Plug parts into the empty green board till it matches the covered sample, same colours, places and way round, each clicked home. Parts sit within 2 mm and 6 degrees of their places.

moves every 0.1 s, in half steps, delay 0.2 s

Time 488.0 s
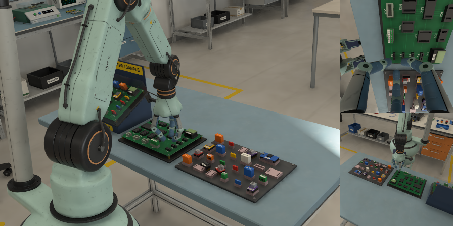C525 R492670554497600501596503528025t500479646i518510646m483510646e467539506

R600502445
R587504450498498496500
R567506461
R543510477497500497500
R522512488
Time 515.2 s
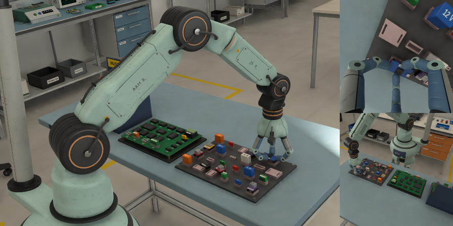C525 R566682532499600500428499569028t500477632i519510632m481510632e506564502

R445450539
R424462552
R407476564
R401488569501500501500
R399496570
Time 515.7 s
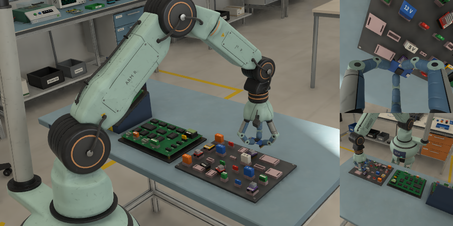C525 R552671542500600500428500569028t500477632i519510632m481510632e494554505

R399500570
R399500570
R398500572
R398500572
R398500569
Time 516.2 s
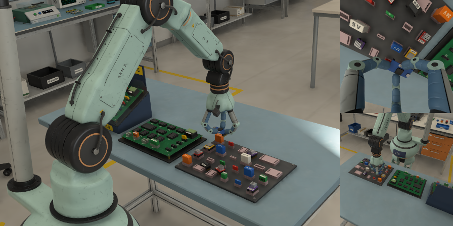C525 R525670561500600500428500569028t500477632i519510632m481510632e481549513

R401500569
R398500572503500503500
R399500570
R399502570
R396506570
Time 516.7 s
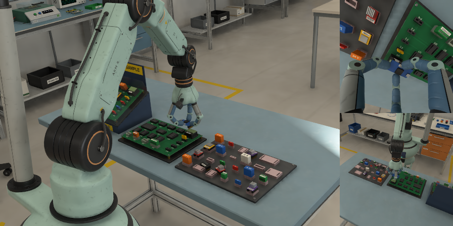C525 R497670580499600500428499569028t500477632i519510632m481510632e469550521

R405516564
R416528558
R437532545
R460526528
R479516513
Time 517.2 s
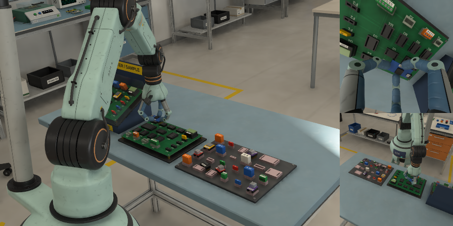C525 R472674597499600500428499569028t500477632i519510632m481510632e459557532

R492506506
R499502501501500501500
hold
hold
hold
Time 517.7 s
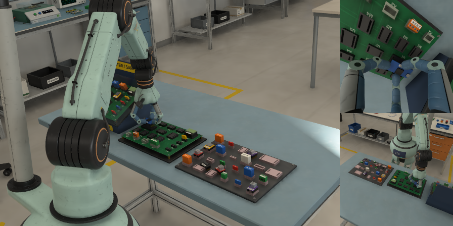C525 R468677600499600501428498569028t500477632i519510632m481510632e458559534

R500502500500498500500m505500498
R500506500500496500500
R499508501
R500510500i495498497m504499498
R500514500
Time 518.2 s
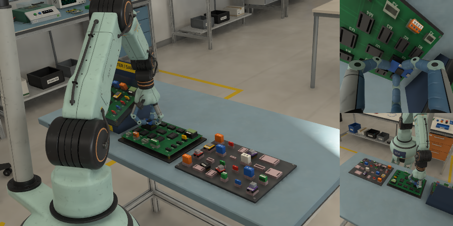C525 R468678600498600501427498568028t500478632i519510633m481511632e458559534

R499518499
R500524500
R500530500500500500500
R500526500
R500520500
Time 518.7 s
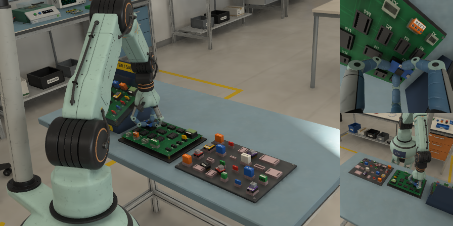C525 R468681600499600502427498568028t500477631i519510630m481510630e458560535

R500508500
R500498500
R500496500
hold
hold
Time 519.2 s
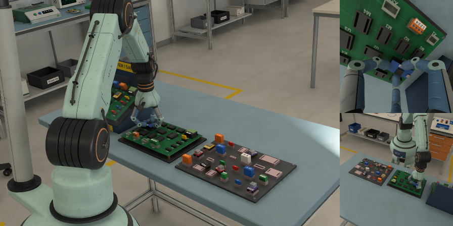C525 R468680600498600501427498568028t500478632i519510632m481510632e458560535

R500496500
R500494500
hold
Rm504498497
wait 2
R499502501
R499510501
R500518500
R500524500m504499498
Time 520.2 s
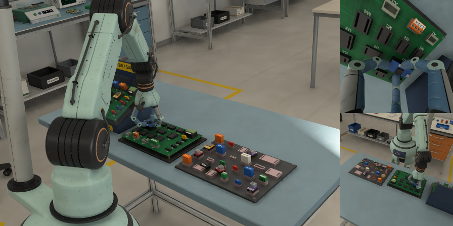C525 R468680600499600501427498568028t500477632i519510631m481510632e458560535

R500524500
R500520500
R500508500
R500498500
R500496500
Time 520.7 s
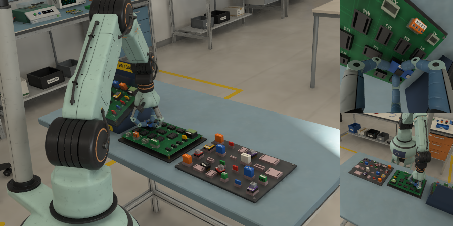C525 R468680600499600502427498568028t500477631i519510630m481510631e458560535

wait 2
Rt500502499i497499499m503499499
Rt500501500i499500500m501500500
Rt500499500i501501500m499501500
Rt500496500i503502500m497502500
Rt500494500i505503500m495503500
hold
Rm498501500
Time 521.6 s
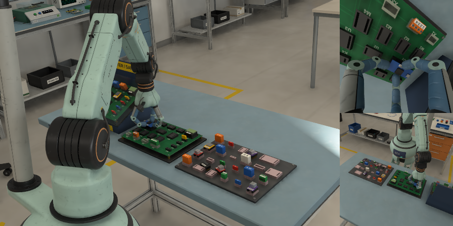C525 R468680600499600501427498568034t500474633i521511632m478511632e458560535

Rm499501500
Ri501501501
hold
Rm500501501
R500496500
R500492500
R500488500
R500486500
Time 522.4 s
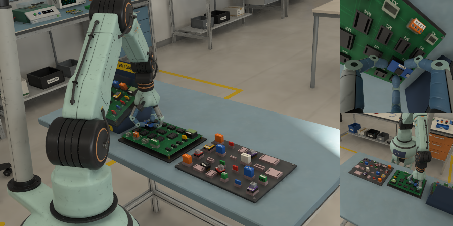C525 R468679600499600501427498568040t500471633i524513633m476514633e458559535

R500490500
R500496500
hold
hold
R496494502t500507500i495497500m505497500
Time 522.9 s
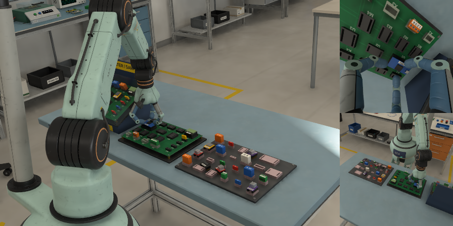C525 R468677600499600501427498568040t500471633i524513633m476514633e458558534

R492488506t500513500i489494500m511494500
R481488520i489494500m511494500
R471496531t500509500i490495500m510494500
R477506525t500507500i495497500m505497500
R486510515t500502500i497498500m503498500
R495512506t500499500i499499499m502499499
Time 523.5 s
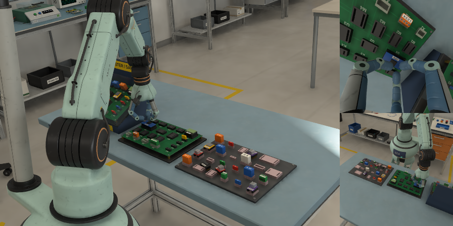C525 R463675605499600501427498568012t500486633i512507633m488507633e455560536

R499514501t500501498i495497497m505497497
R500514500t500500499i499500499m501499499
R500514500t500502499i497499498m503498498
R500514500t500504498i495497497m505497497
R501518499t500506497i493496496m506496496
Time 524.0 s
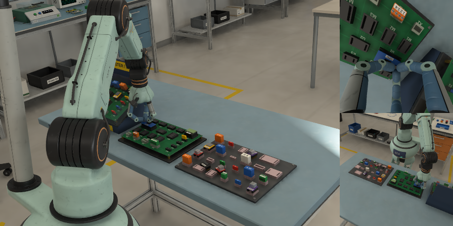C525 R462679606499600501427498568004t500488632i508505631m492504631e455562538

Ri494497497
R501510499t500503499m505498498
R500502500i496498499m505499499
R500492500t500501500i497499499m504500499
R500480500t500501500i498499500m503500500
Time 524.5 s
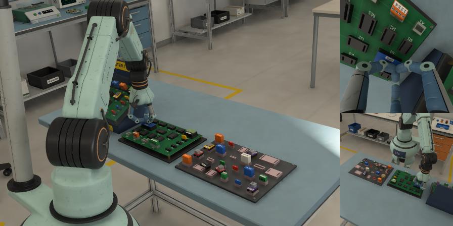C525 R462679606499600502427498568000t500491631i507503630m493502630e455563538

R501470499t500498502i503502502m497503502
R501468499
R499474499t500499501
R500484500
R500494500
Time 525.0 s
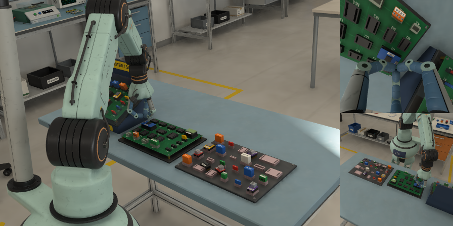C525 R462673606499600501427498568005t500489633i509505632m491505632e455559535

hold
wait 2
R501494499500502500500t500488500i510506500m490506500
R505486494500506500500t500487500i511507500m489507500
R516486477500520500500i509505500
R528492458499536501500
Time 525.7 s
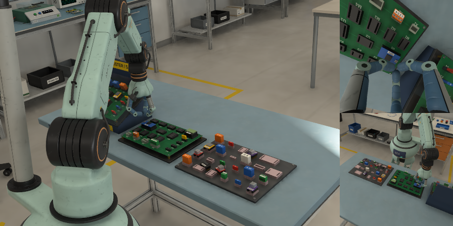C525 R462671606499600501427498569017t500482633i514508632m486508632e455558534

R544496438499554501500
R555500420499570501500
R562500410497578500500
R562500407497580500500
R563500409497580500500
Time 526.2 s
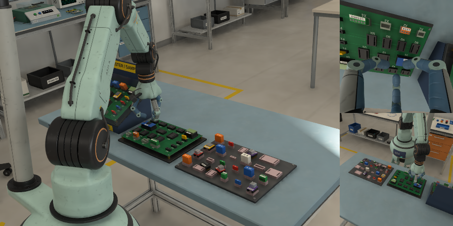C525 R473670590499600502467498594032t500476633i521511633m479512633e461549524

R566500406497582500500
R566500406497584500500
R564500404497584500500
R564500404497582500500
R566500406499582499500
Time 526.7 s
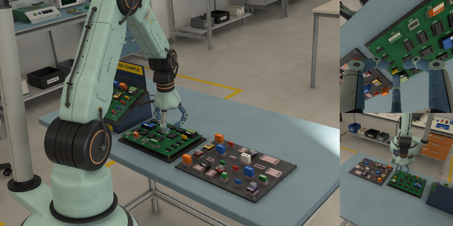C525 R491669565499600501543500590032t500476633i521511633m479512633e467541510

R566502406499582499500
R563506409497580500500
R557516419497572500500
R550528429499562499500
R535528451497542497500
